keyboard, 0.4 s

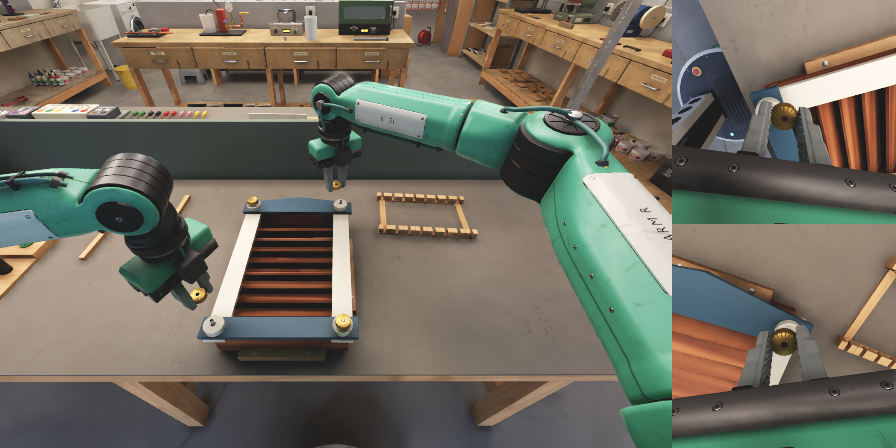R 0 408 563, 1 100 1, 87 -1 49, 24. L -228 402 249, 0 100 1, 46 -1 89, 25. Base. Head 0 44. Camera 542, 0 70 72, 100 0 0

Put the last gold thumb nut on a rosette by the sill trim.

R> d1 f1 s1 x24 L> d3 f7 s13 q1 x25
